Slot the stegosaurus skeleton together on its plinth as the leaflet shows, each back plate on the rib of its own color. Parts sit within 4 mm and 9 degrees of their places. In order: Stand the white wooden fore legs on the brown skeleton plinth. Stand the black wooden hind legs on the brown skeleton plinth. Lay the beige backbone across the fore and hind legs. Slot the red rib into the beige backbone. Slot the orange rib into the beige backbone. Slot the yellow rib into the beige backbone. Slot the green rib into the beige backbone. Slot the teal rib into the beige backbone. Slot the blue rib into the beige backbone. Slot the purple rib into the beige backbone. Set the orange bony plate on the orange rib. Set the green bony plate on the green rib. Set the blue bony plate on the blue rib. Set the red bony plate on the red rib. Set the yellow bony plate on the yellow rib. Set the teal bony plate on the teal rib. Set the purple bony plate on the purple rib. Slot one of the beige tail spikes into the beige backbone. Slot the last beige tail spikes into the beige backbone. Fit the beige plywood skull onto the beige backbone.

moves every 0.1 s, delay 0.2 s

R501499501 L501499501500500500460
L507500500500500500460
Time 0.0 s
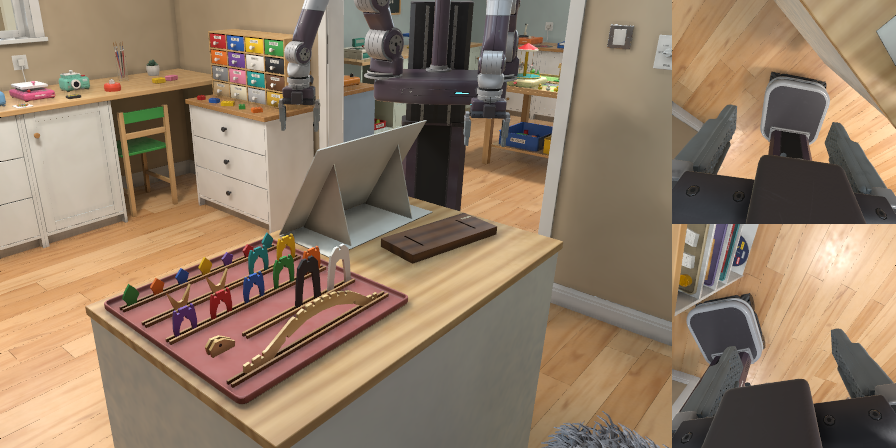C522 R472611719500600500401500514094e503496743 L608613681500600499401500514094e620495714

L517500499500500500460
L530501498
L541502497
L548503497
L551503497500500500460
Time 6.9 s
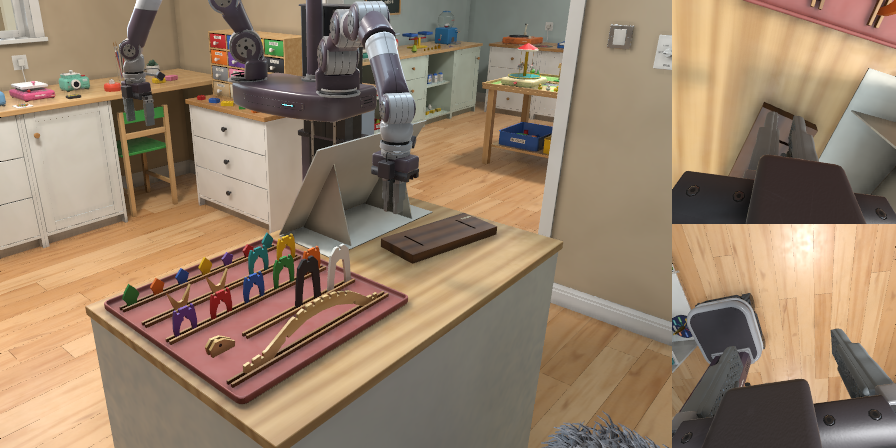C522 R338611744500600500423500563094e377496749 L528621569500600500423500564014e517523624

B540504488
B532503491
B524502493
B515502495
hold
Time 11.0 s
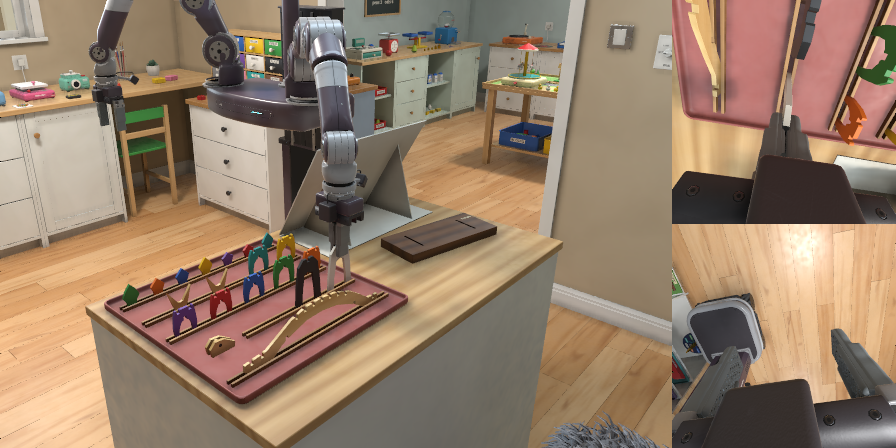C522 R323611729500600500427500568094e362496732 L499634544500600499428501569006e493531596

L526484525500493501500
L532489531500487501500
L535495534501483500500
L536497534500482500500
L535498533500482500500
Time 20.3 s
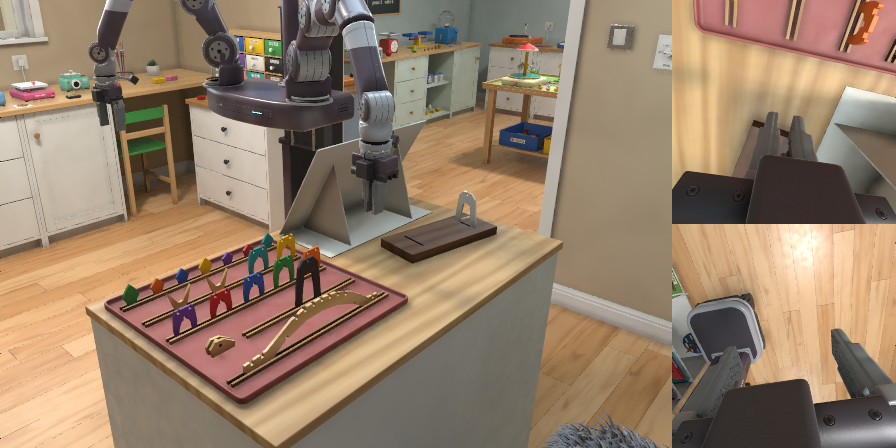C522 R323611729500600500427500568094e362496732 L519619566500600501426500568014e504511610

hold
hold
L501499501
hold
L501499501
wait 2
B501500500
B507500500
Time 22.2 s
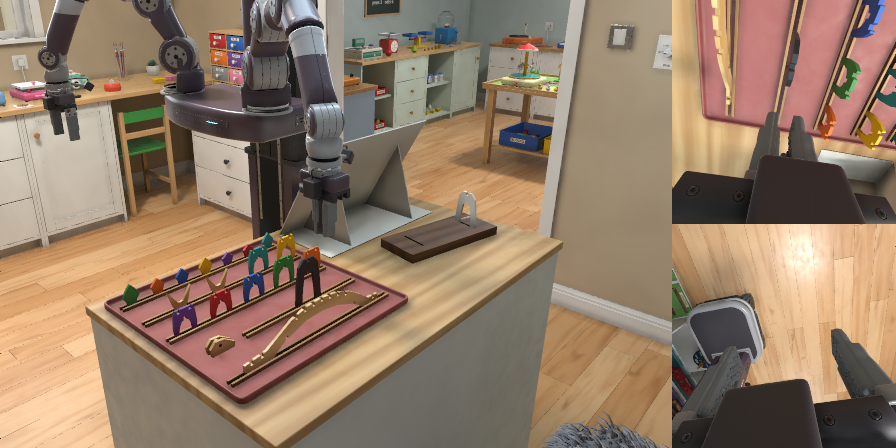C522 R296611700500600500427500569094e337496704 L490620534500600501427500569014e478511581

B511500500
hold
hold
hold
hold
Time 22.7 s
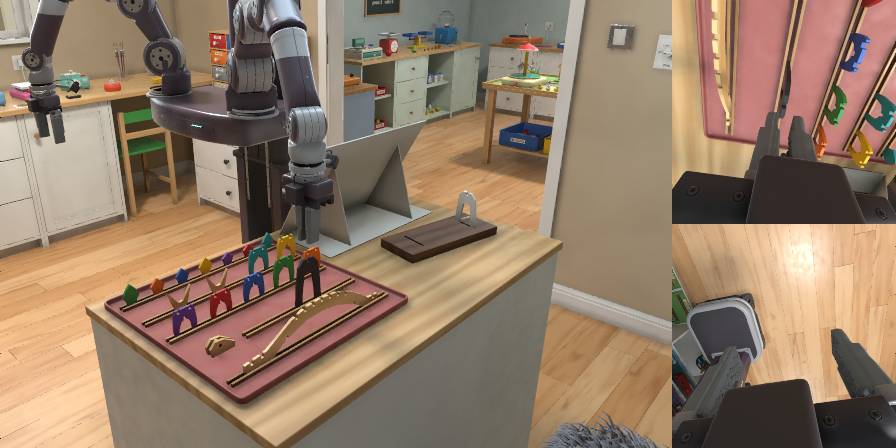C522 R290611694500600500428500569094e329496696 L484619528500600500427500569014e470510572

hold
hold
L501499502
hold
hold
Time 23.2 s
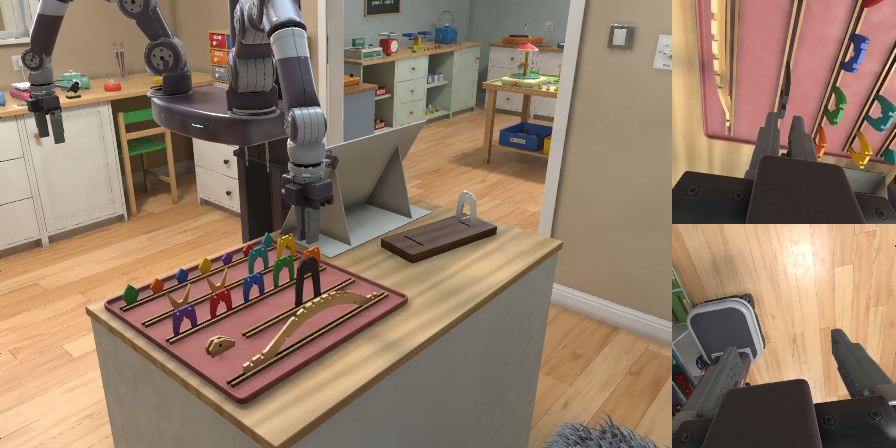C522 R290611693500600500428500569094e329496695 L484620528500600500427500569014e470511572

L499506501
L499513501
L499514501
L500511501
hold
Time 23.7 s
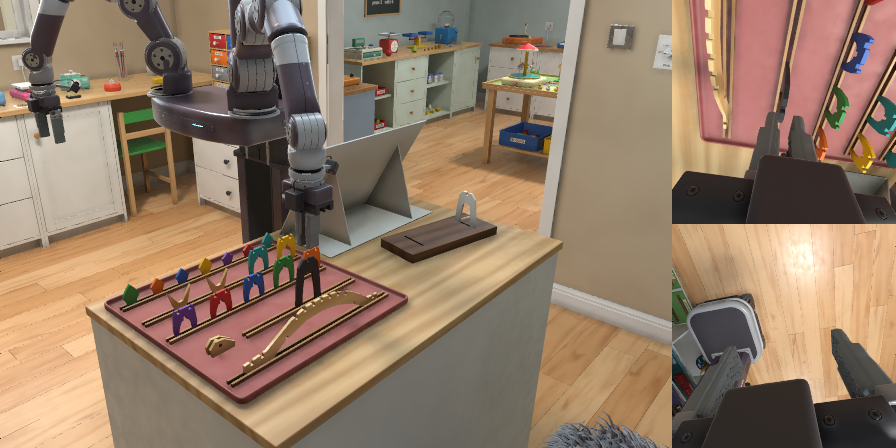C522 R290611694500600500428500569094e329496695 L484623528500600500427500569014e470513571

L500500501
hold
hold
L500505499499501500500
L499511497
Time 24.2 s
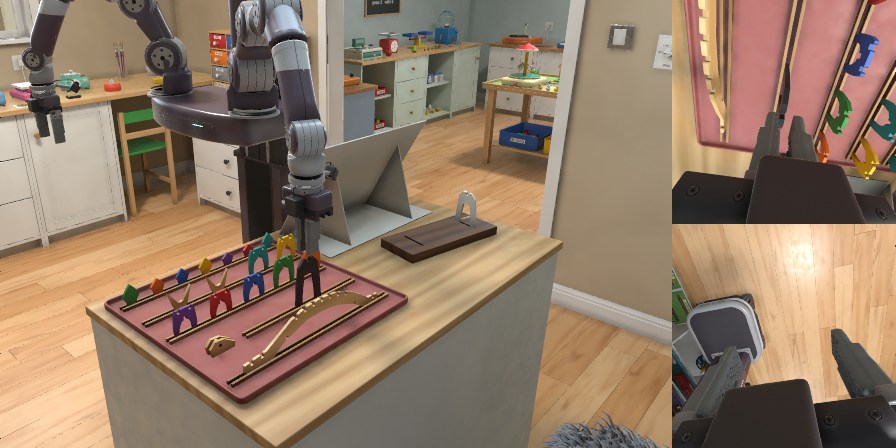C522 R290611694500600500428500569094e329496695 L484626528500600500427500569014e470515570

L499514498
L500514500
L500512501
L501509501
L501505501
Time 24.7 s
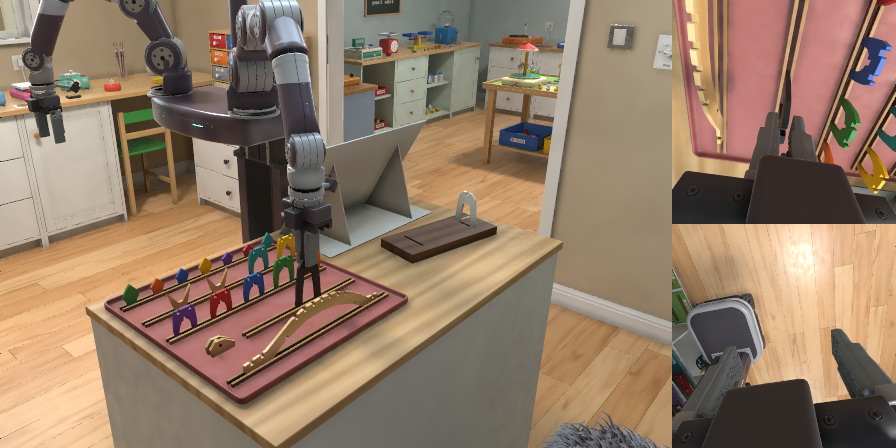C522 R290611694500600500428500569094e329496695 L483633527500600500428500569014e471519568

L500501501
L500499501
hold
L500499501500500499486
hold
hold
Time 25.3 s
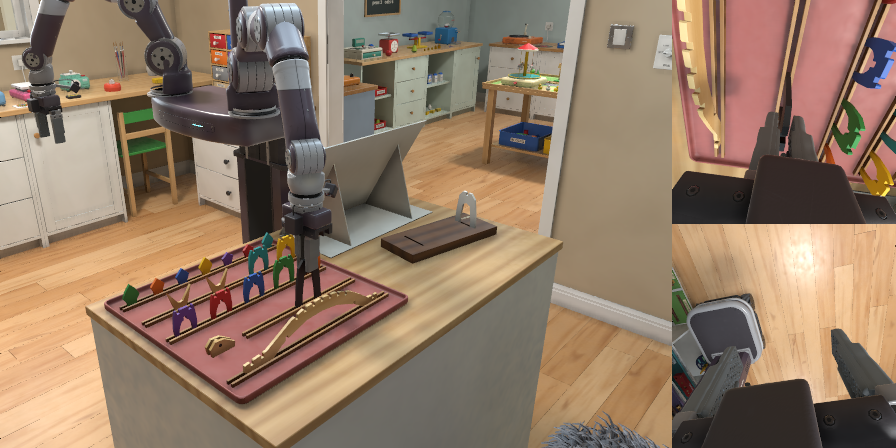C522 R290611694500600500428500569094e329496695 L483635527500600500428500569014e471522567

hold
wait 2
L501497501
L501490501
L502482503
L509479511500498500500
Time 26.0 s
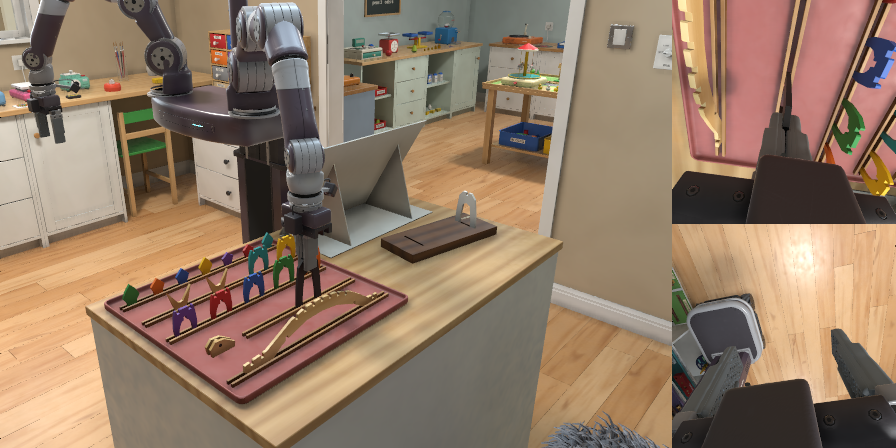C522 R290611694500600500428500569094e329496695 L483634527501600500428501569006e471521567

L517481520500494501500
L523487526500489501500
L526493530500484500500
L526496530500483500500
L526497529500482500500
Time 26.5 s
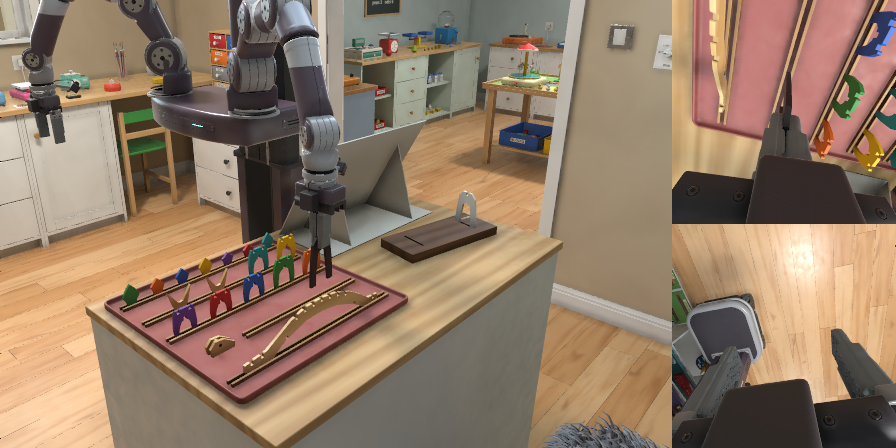C522 R290611694500600500428500569094e329496695 L492625536500600499420501560006e475513573

L526498529500482500500
L526498529500482500500
L526498530500482500500
L526499530500483500500
L526499529500482500500
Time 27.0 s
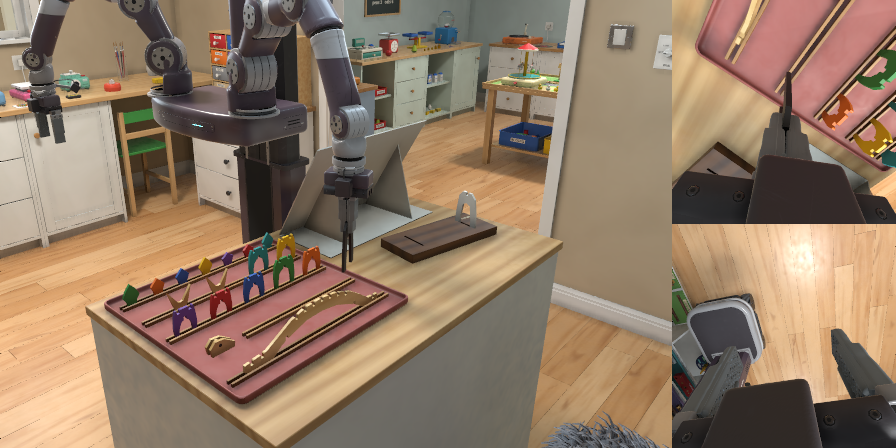C522 R290611694500600500428500569094e329496695 L506624552500600497404500529006e484508583

L526498529500482500500
L526498529500483500500
L526498529500482500500
L525498529500482499500
L526498529500482499500
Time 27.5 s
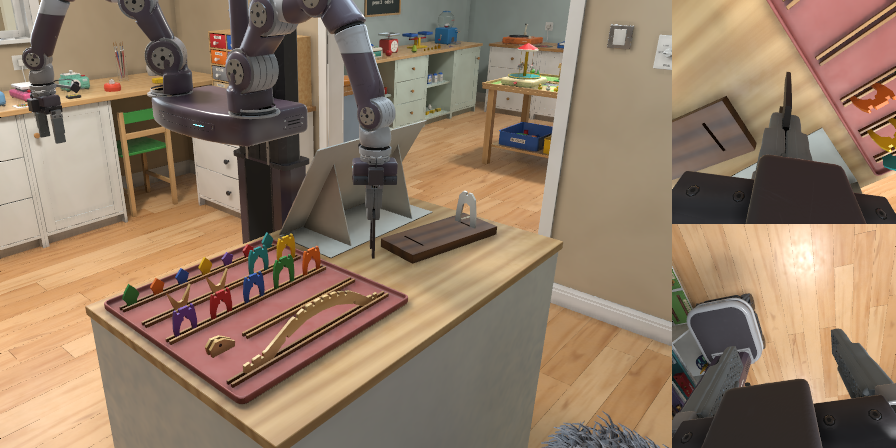C522 R290611694500600500428500569094e329496695 L521623568500600496400500496006e494507593

L526499529500482499500
L526499528500482500500
L526499528500483500500
L526500528500483499500
L526502528500485499500
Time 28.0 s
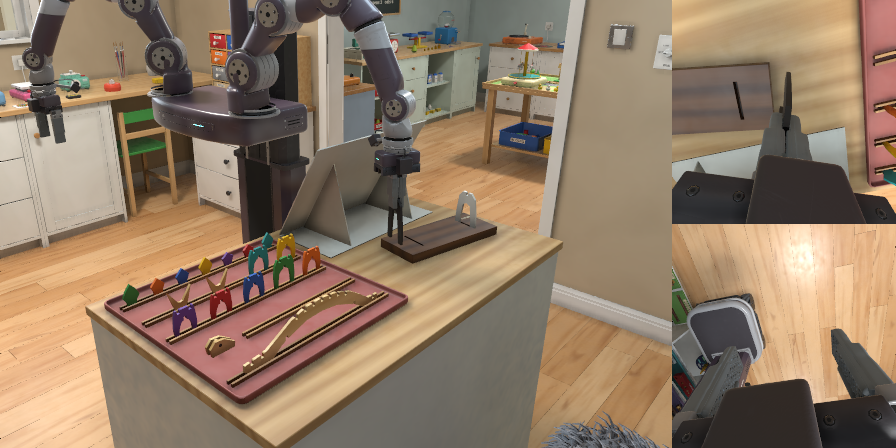C522 R290611694500600500428500569094e329496695 L536623583501600495408499462006e501507604

L525505527500488499500
L517509519500493499500
L508511510
L503507504
hold
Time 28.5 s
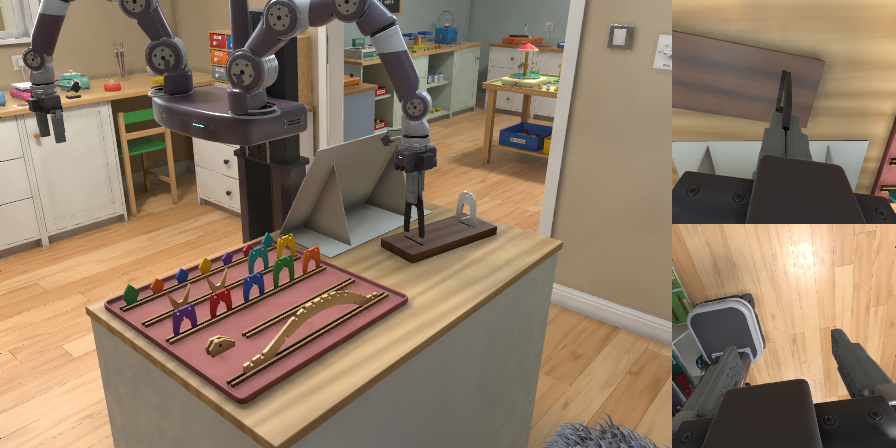C522 R290611694500600500428500569094e329496695 L548626596503600495418500443006e509511612

hold
hold
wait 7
L499499499
hold
hold
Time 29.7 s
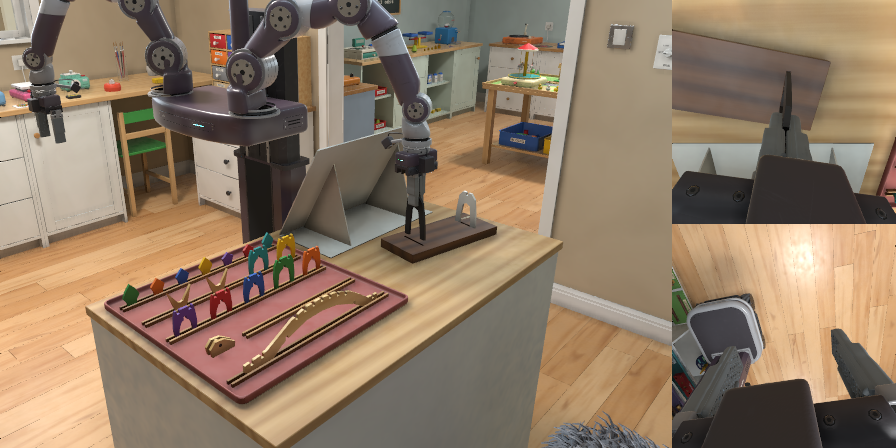C522 R290611694500600500428500569094e329496695 L548627597503600495418500443006e510513613

hold
L499503501
L499506501
L499506501
L499504500
L499502501
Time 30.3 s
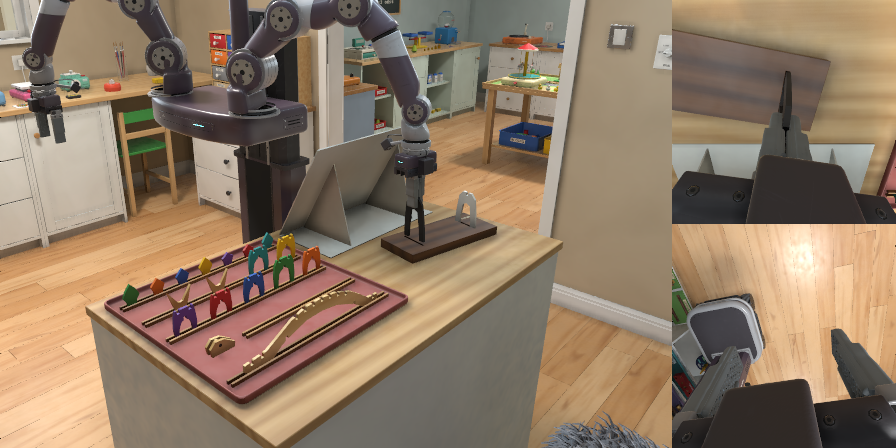C522 R290611694500600500428500569094e329496695 L548629597503600495417500443006e510514613

L498501502501500501500
L499502500502500502500
L501503499503500502500
L501505498503500502500
L500506498502500502500
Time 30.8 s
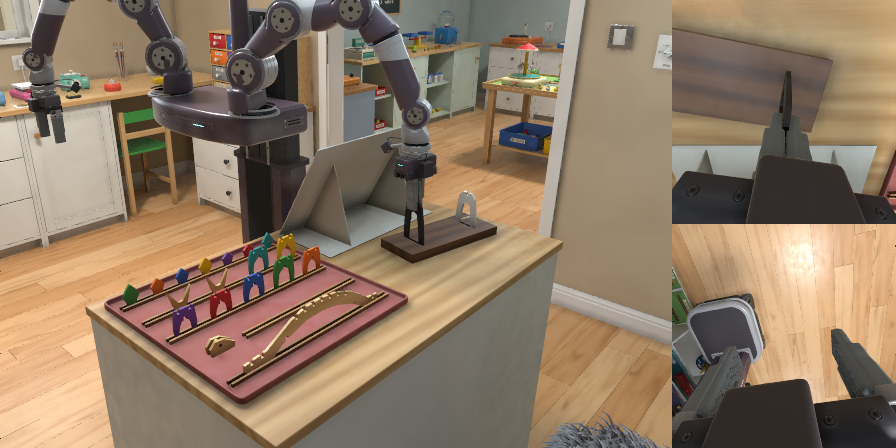C522 R290611694500600500428500569094e329496695 L548630597502600497417500444006e511515612

L500505499
L499504500
L499502500
hold
hold
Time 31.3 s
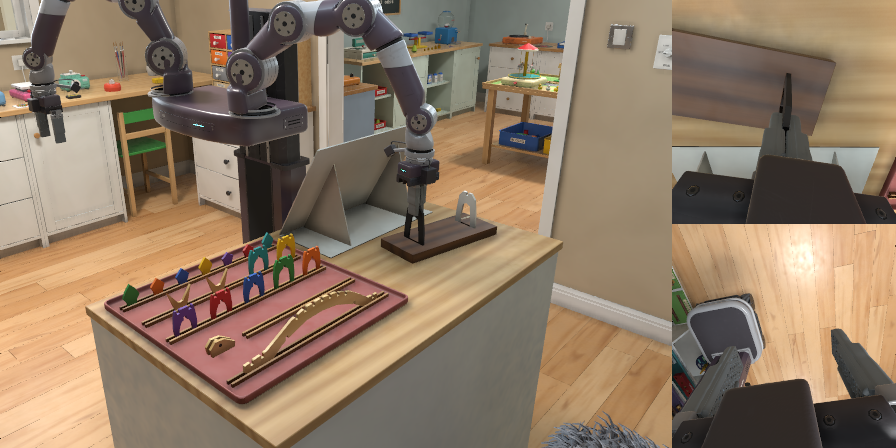C522 R290611694500600500428500569094e329496695 L549633596500600500418500443006e512518610

L499502500500500500510
L499502500500500500508
hold
hold
L500498500
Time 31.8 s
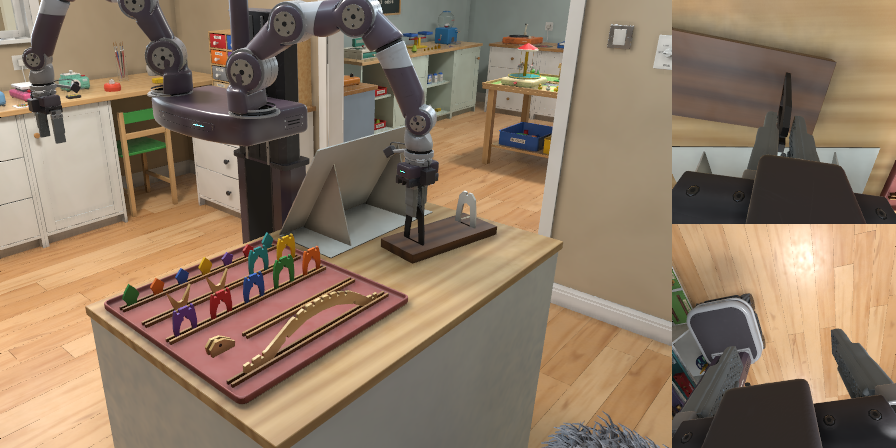C522 R290611694500600500428500569094e329496695 L548634596500600500418500443016e513519610

hold
L500497500
L499489500
L499479499
L496476494500501500500
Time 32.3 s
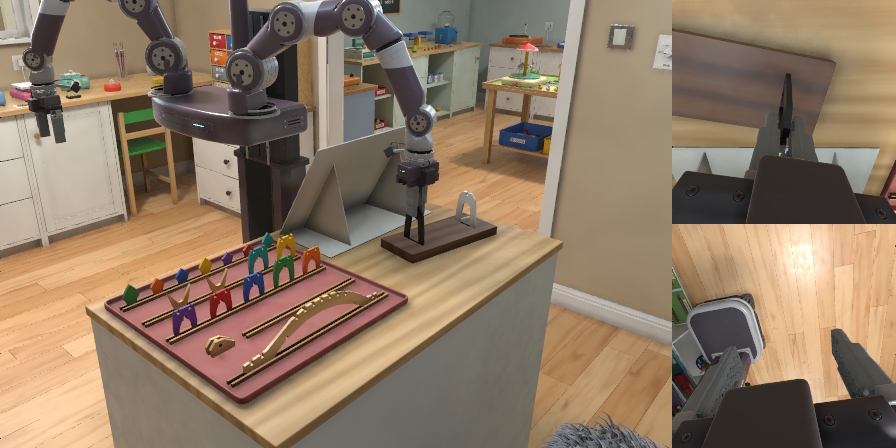C522 R290611694500600500428500569094e329496695 L549633596500600500417500443014e512519610

L491479486500503500500
L485486474500508500500
L479494463500513500500
L477499460500516501500
L477501461500518501500
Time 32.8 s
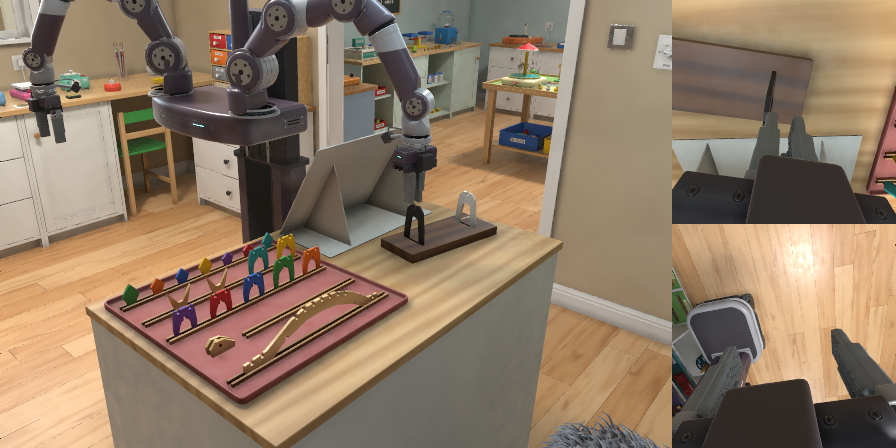C522 R290611694500600500428500569094e329496695 L545623589500600500414500449014e507510607

L478502462500518500500
L478503462499519500500
L477503461499519501500
L477502461499519501500
L478502462499518500500
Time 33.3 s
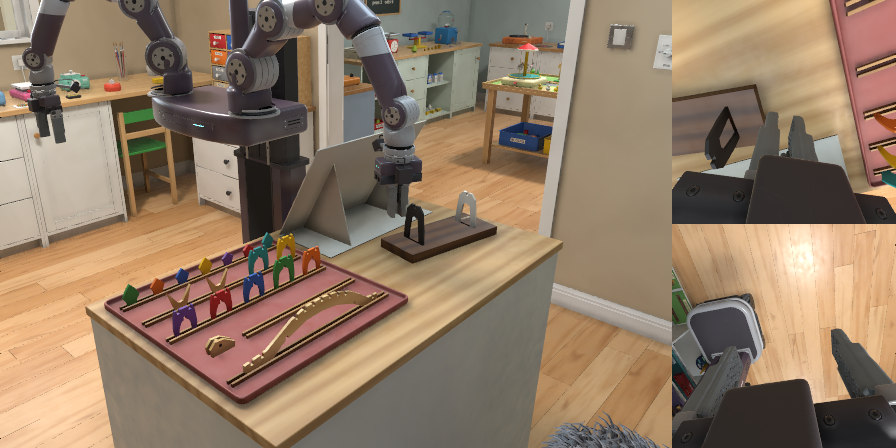C522 R290611694500600500428500569094e329496695 L532624568500600501402501480014e499511594

L478503461499518500500
L477503461500519500500
L478503462499519500500
L478502462499519501500
L478502462499518501500
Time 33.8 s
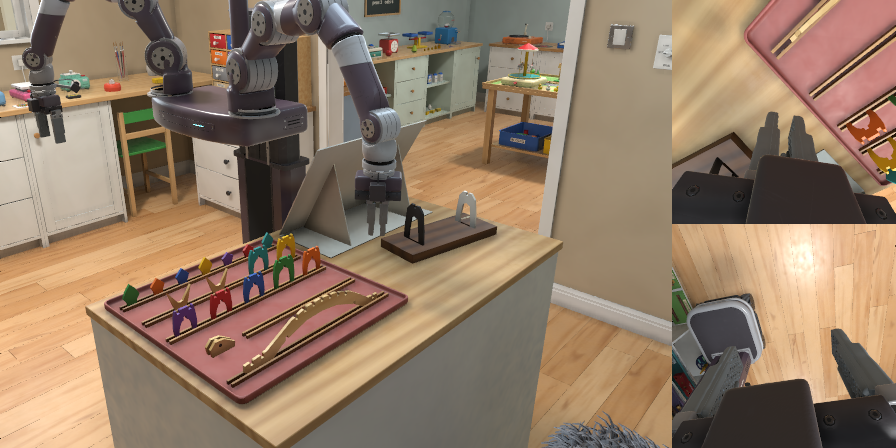C522 R290611694500600500428500569094e329496695 L519625546500600501401500515014e491515581

L478503462499518500500
L478503462499518500500
L479503462499519500500
L479504462499518501500
L479506464499515501500
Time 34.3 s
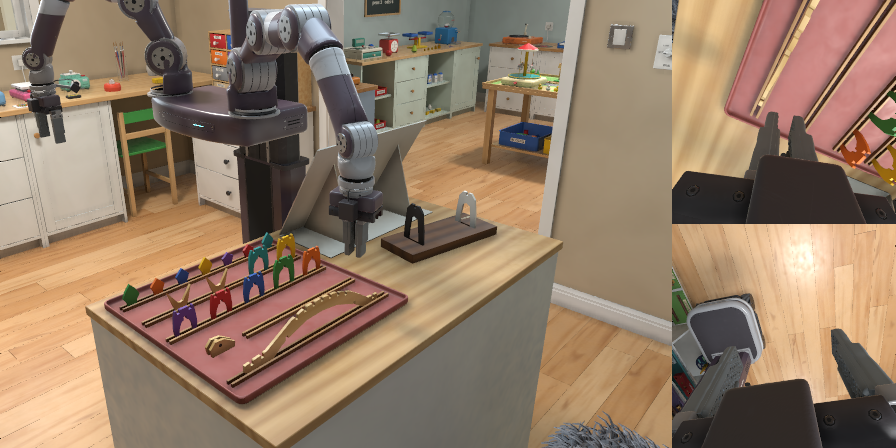C522 R290611694500600500428500569094e329496695 L506627525500600501413500549014e483523570

L481509467499511500500
L487512478499506500500
L494512489499503500500
L498507496
L500502500
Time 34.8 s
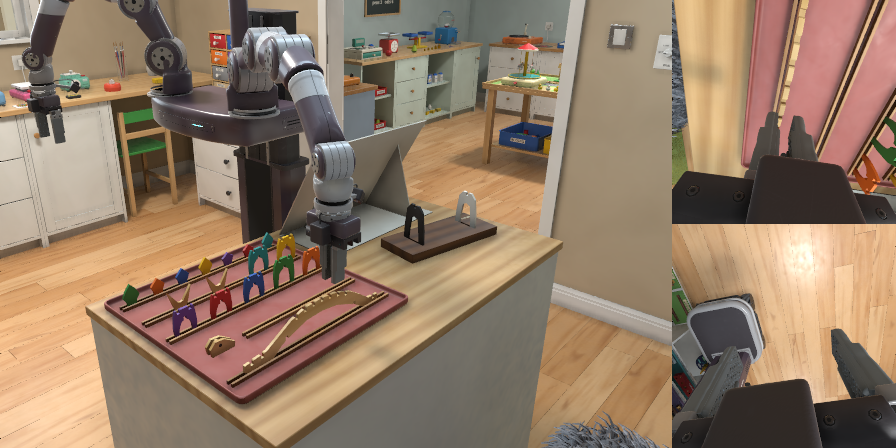C522 R290611693500600500428500569094e329496695 L495631506500600501427499569014e476537561

hold
hold
hold
hold
hold
L501498502
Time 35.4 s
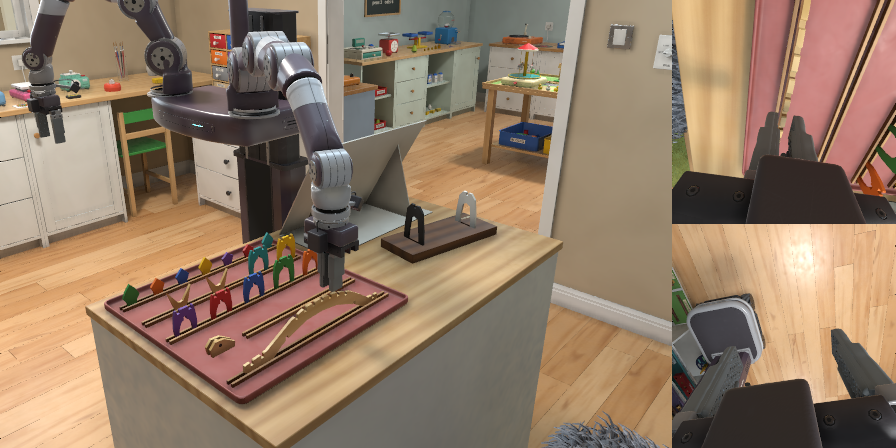C522 R290611694500600500428500569094e329496695 L495633505500600500428500569014e476539560

hold
hold
hold
L500504501
L500510502
L500513502
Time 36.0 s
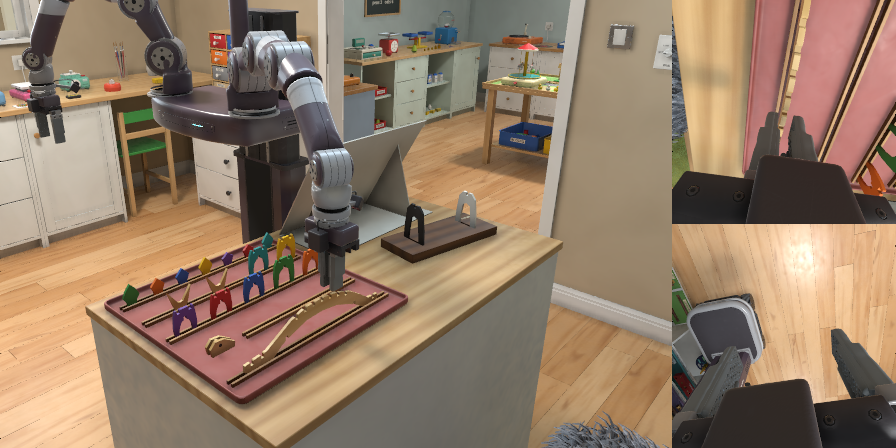C522 R290611694500600500428500569094e329496695 L495633505500600500428500569014e476539561

L500513501
L500511501
L500508501
L500504501
hold
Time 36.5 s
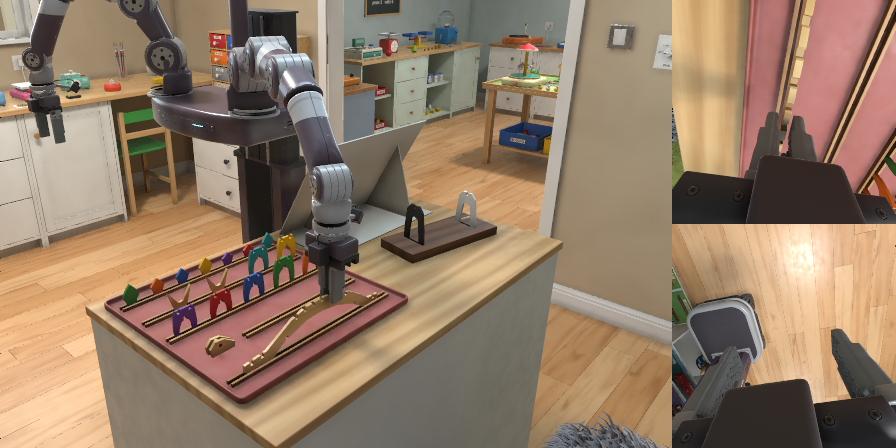C522 R290611694500600500428500569094e329496695 L495641505500600500428500569014e476545560

hold
L501499501499500500486
hold
hold
hold
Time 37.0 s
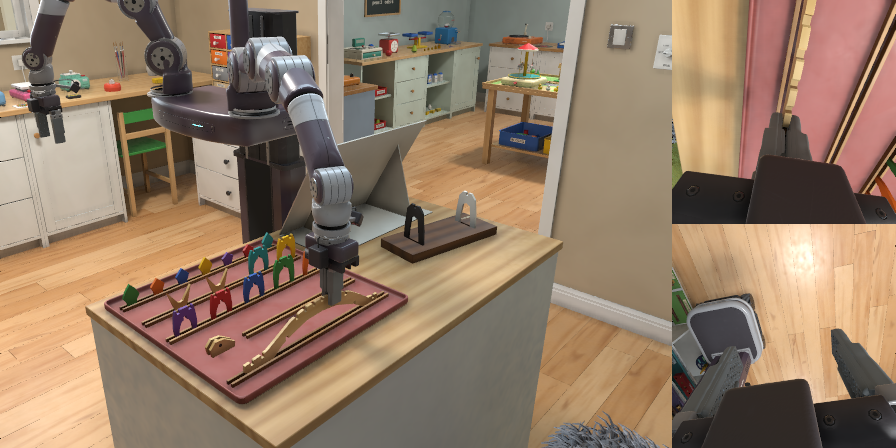C522 R290611694500600500428500569094e329496695 L495641505500600500428500569006e476546560

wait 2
L500498501
L500490501
L502480503
L509475512
L518474522
L526478531501501500500
L532481536501502500500
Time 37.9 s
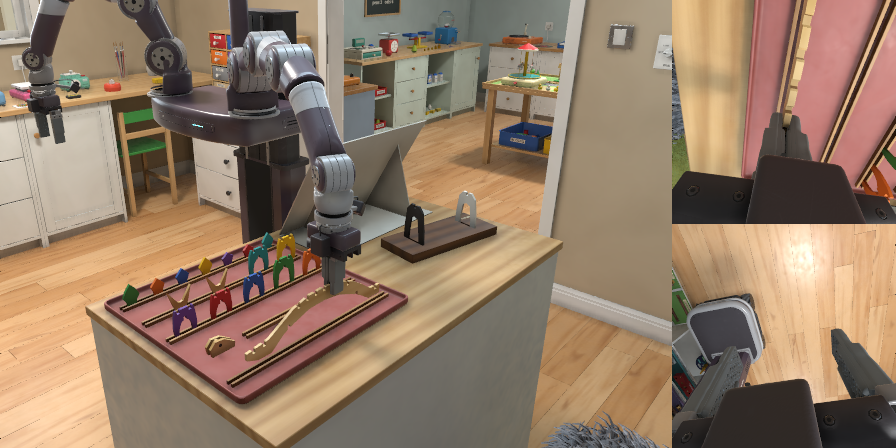C522 R290611693500600500428500569094e329496695 L497635507500600499428501569005e477538561

L534484539501502500500
L534486540501502500500
L535486540500503500500
L535486540501503500500
L535486540501503500500
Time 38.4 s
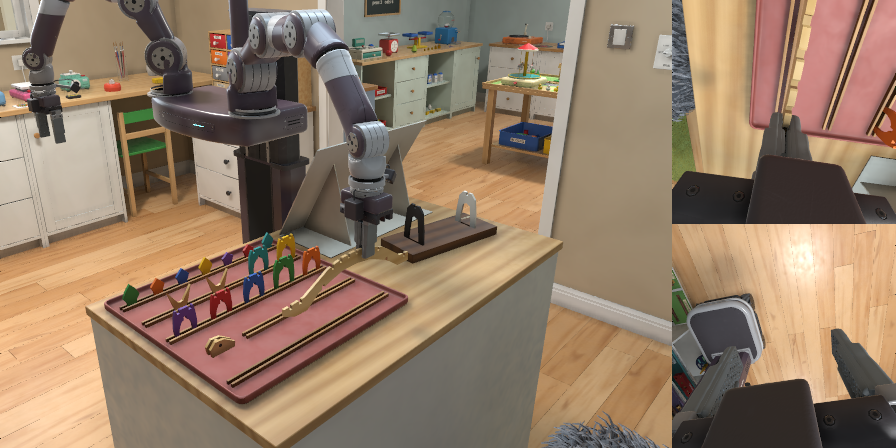C522 R290611694500600500428500569094e329496695 L514625526500600499430501572005e487524572

L535487540
L534487540500502500500
L534487540501503500500
L534487541501503499500
L533488542501503499500
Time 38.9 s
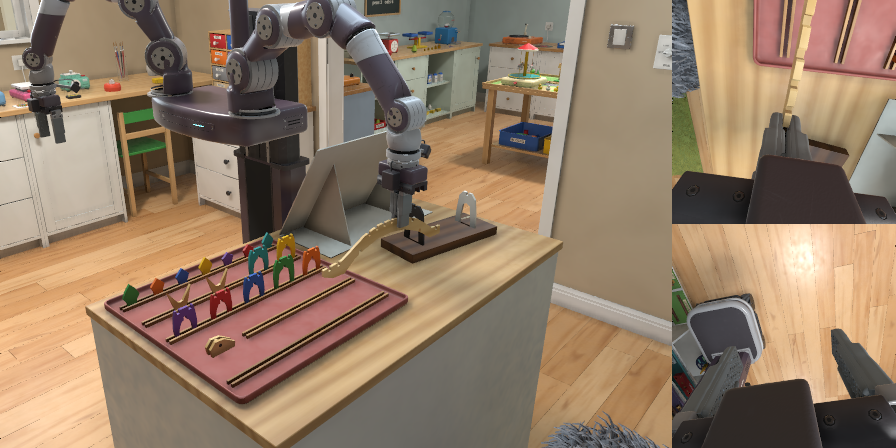C522 R290611694500600500428500569094e329496695 L534618547500600499434500575005e497516586

L532490542500502500500
L532491544500502500500
L529493545501503500500
L528495546501503500500
L526497547500502499500
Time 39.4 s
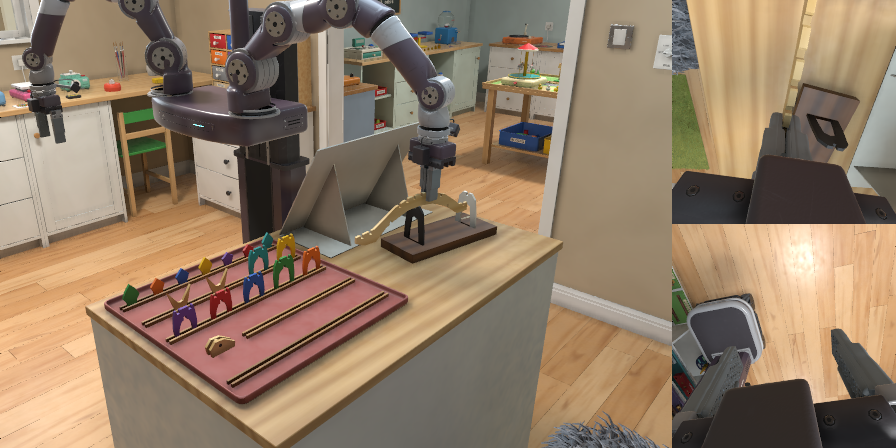C522 R290611694500600500428500569094e329496695 L552612570500600499438501578005e506513599

L524498548500502499500
L521500550501503500500
L519502549501503500500
L516507545
L513510537
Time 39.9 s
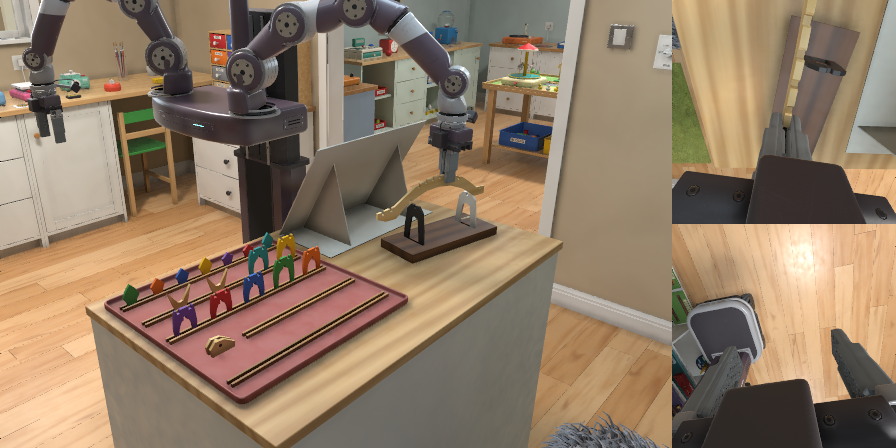C522 R290611694500600500428500569094e329496695 L567611596500600500442500581005e513514614

L508513524
L504512512
L500508504500501499500
hold
L499499500500500500500
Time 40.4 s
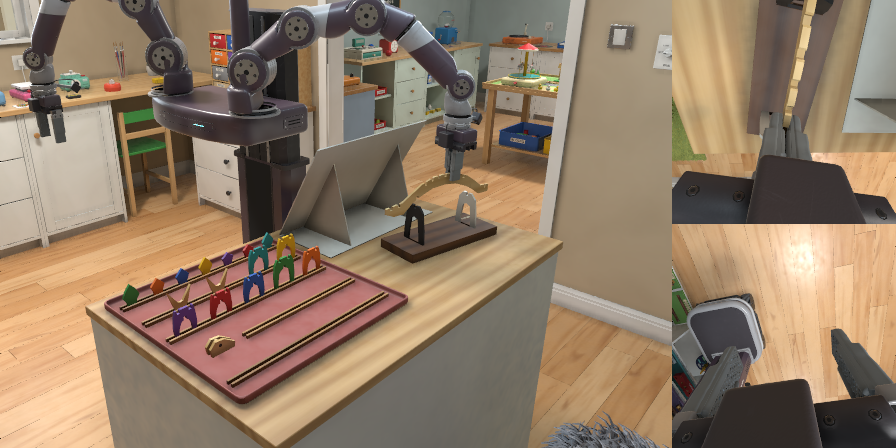C522 R290611694500600500428500569094e329496695 L574617613500600500443500582005e518520623

hold
hold
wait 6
L498499499
hold
hold
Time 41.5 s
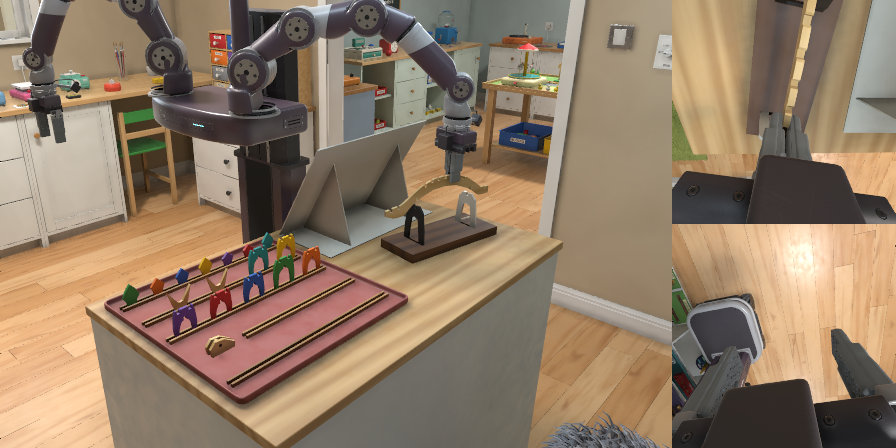C522 R290611694500600500428500569094e329496695 L574618614500600500443500582005e518520623

hold
L499502499
L499504499501500499500
L499505500
L499505500
L499506500
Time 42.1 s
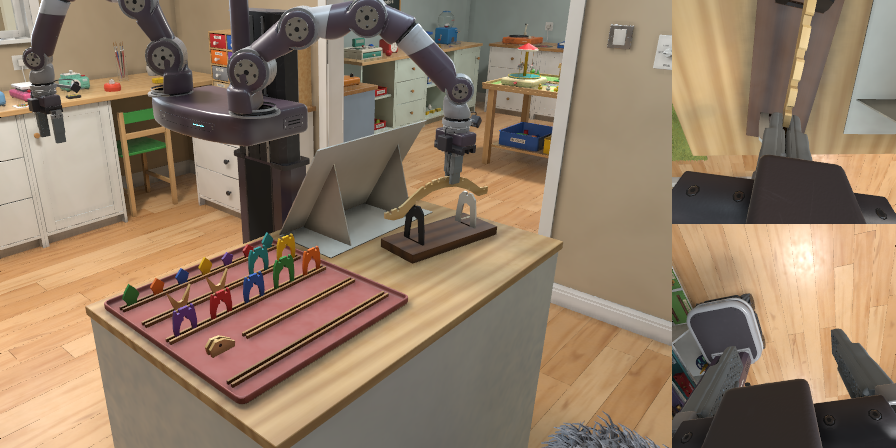C522 R290611694500600500428500569094e329496695 L573619613501600500443500582005e518520622

L499508500
L499509500
L500508500
L500504500
hold
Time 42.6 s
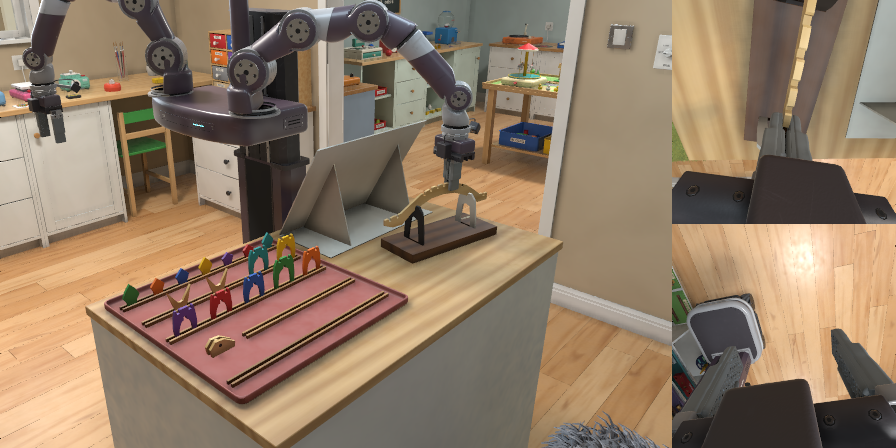C522 R290611694500600500428500569094e329496695 L573623613501600501443500582006e519523622

hold
hold
L499501500500500500510
L499501500500500500508
hold
hold
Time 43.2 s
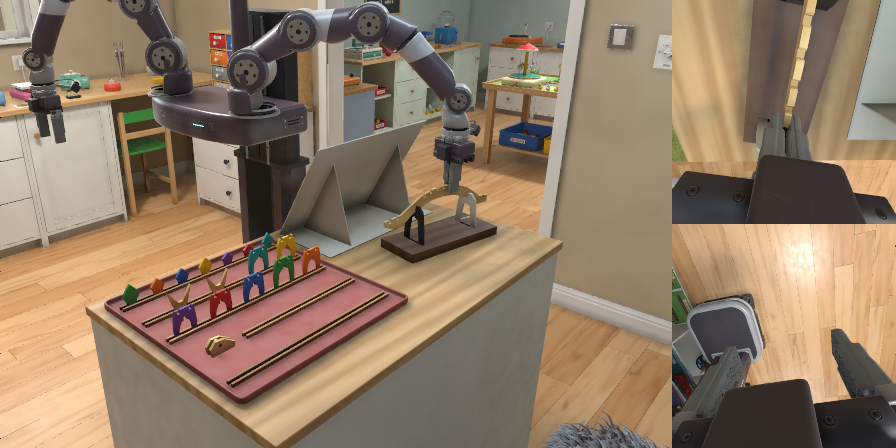C522 R290611694500600500428500569094e329496695 L573624613501600501443500582013e520524622

hold
hold
L500493500
L500483500
L496478497
L489478493
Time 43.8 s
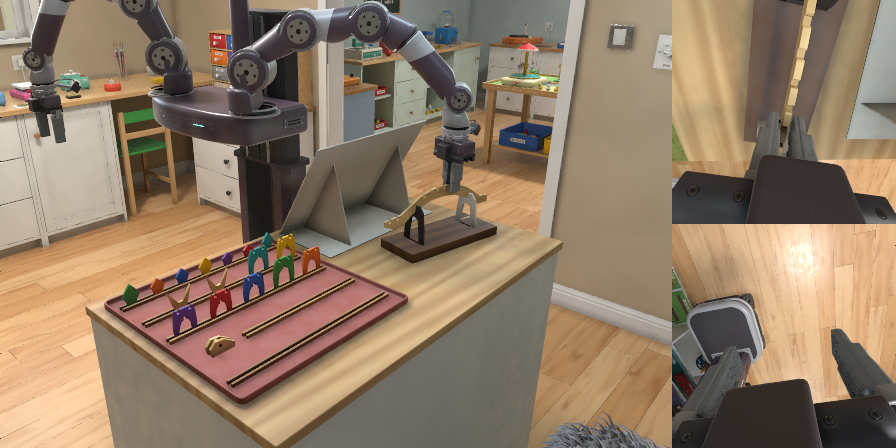C522 R290611694500600500428500569094e329496695 L573623613501600501443500582013e520523622

L479483486
L468491477
L460499472499499501500
L456502469499499502500
L456504469499499503500
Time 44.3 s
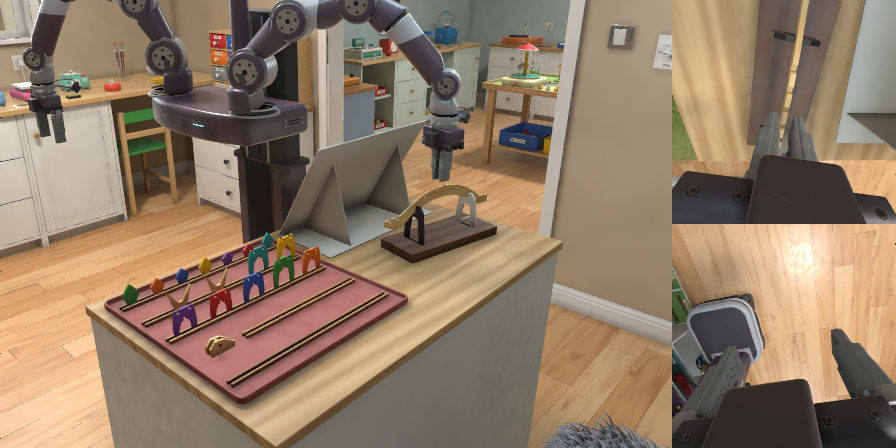C522 R290611694500600500428500569094e329496695 L562615605501600500443500582013e513512619

L456505469499499503500
L456504469498499502500
L456504468498499502500
L455505468499499503500
Re501500500 L455505469499499503500e485494478
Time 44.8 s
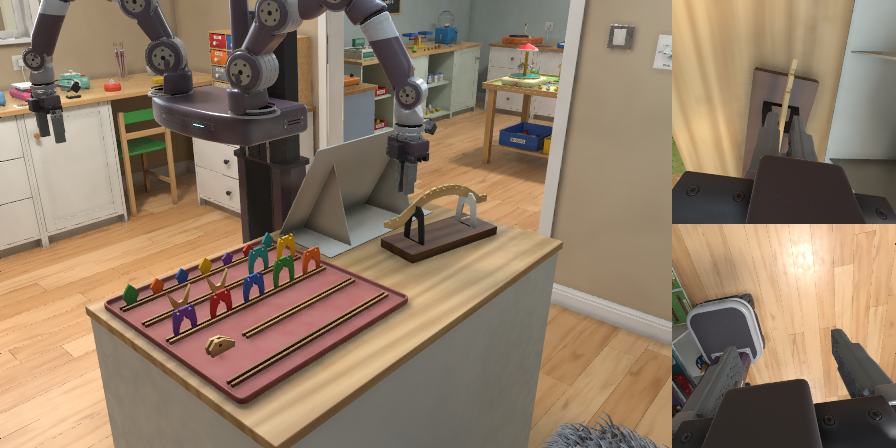C522 R290611694500600500428500569094e329496695 L538617588498600498442500581013e502505609

L456504469498499502500
L457505469498499502500
L457505469498499503500
L456505468498499503500
L457504469
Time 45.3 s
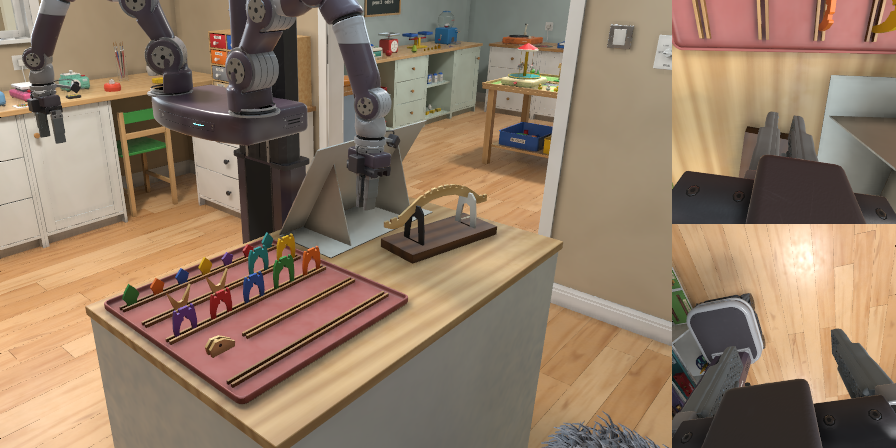C522 R290611694500600500428500569094e329496695 L513620571495600496440500580013e492502597

L457504469498500502500
L456505469497499503500
L457505468
L457504468498499503500
L456504468498499503500
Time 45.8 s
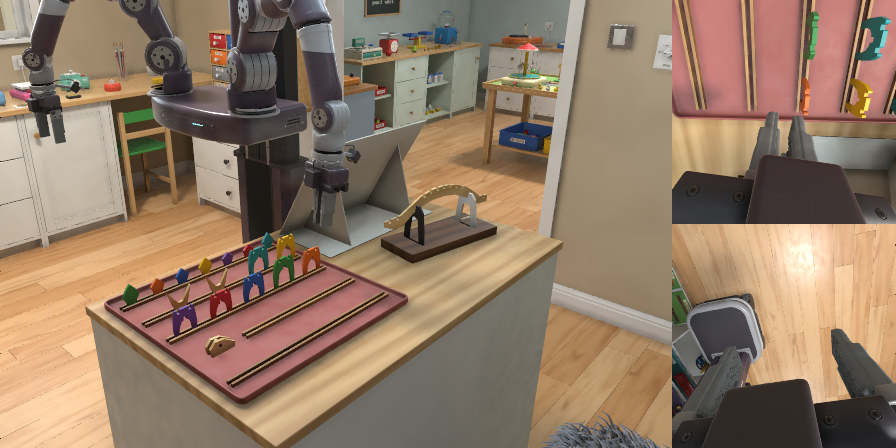C522 R290611694500600500428500569094e329496695 L489623554492599494439500579013e480504585

L457504469498499503500
L457505468
L457505468498499502500
L457504468497499503500
L457504468
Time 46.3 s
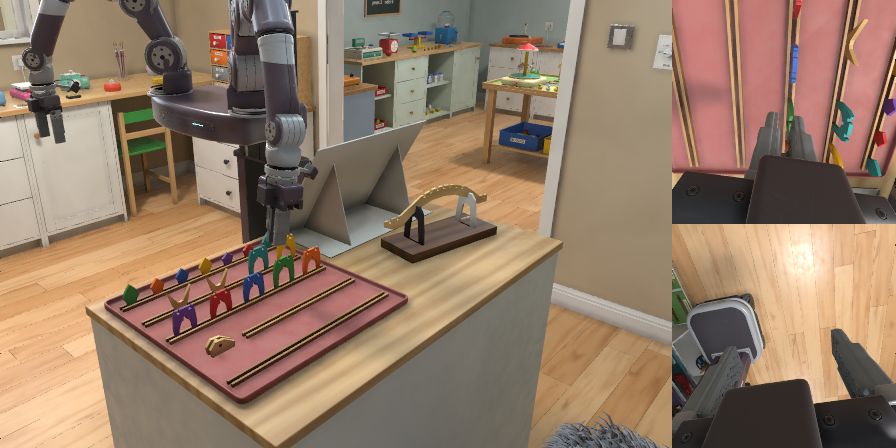C522 R290611694500600500428500569094e329496695 L464626536489599492438500578013e465508575

L457504468498499502500
L456504467498499503500
L456504468498499503500
L459504470
L463504473498500501500
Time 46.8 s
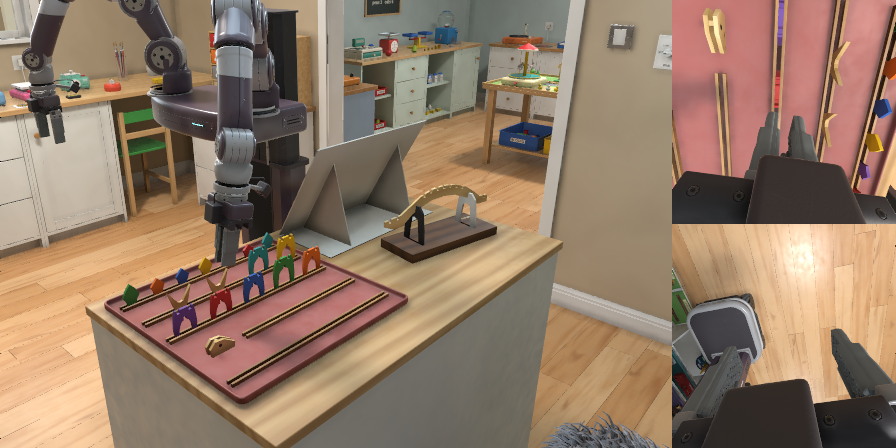C522 R290611694500600500428500569094e329496695 L440629519486598489437500577013e450515566

L469503477
L479502484
L488501491
hold
hold
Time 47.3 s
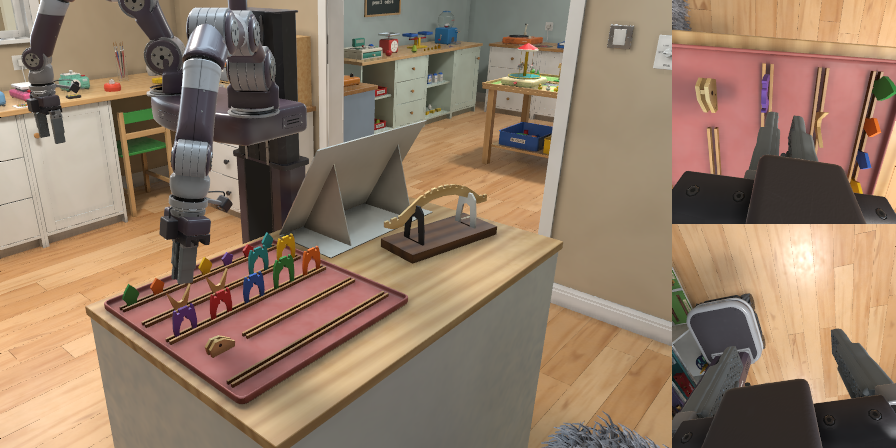C522 R290611694500600500428500569094e329496695 L423631507485598487436500577013e440523562

hold
L500499500
L500499500500500501500 B500499501
B501496511
B503490527
